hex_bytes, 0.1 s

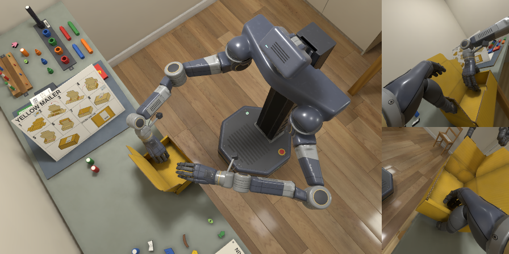R -221 1476 412, 1 100 -2, 63 -2 -77, 53, tips 14 12 124, 21 81 125, 4 79 125, -13 79 122, -27 81 109. L -79 1326 293, -66 72 22, 71 69 -12, 96, tips 12 13 122, 21 -99 126, 4 -99 125, -13 -99 122, -27 -97 106. Base. Camera 2372, -5 94 34, 100 5 0

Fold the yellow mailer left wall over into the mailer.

8008008008008008007018008008007F67EF7FB8008008008007F28008007F28007F280C7F47FF7F080526780B7F38048007F18008008008008007F1800800800800800800800
